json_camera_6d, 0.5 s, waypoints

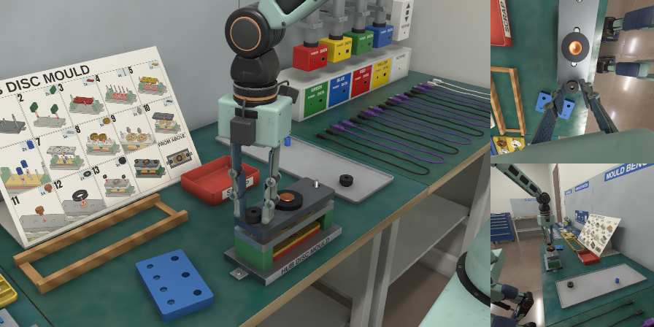R 14 67 810, 0 89 46, 90 20 -38, 35. Base. Camera 561, 0 -89 -46
{"arm": {"position": [0.014, 0.067, 0.810], "rotation": [0.431, -0.412, 0.803, 0.902, 0.199, -0.383], "gripper": 0.035}, "base": [0.000, 0.000, 0.000]}

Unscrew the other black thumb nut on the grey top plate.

{"arm": {"position": [0.014, 0.068, 0.811], "rotation": [0.998, -0.026, 0.053, 0.059, 0.460, -0.886], "gripper": 0.035}, "base": [0.000, 0.000, 0.000]}
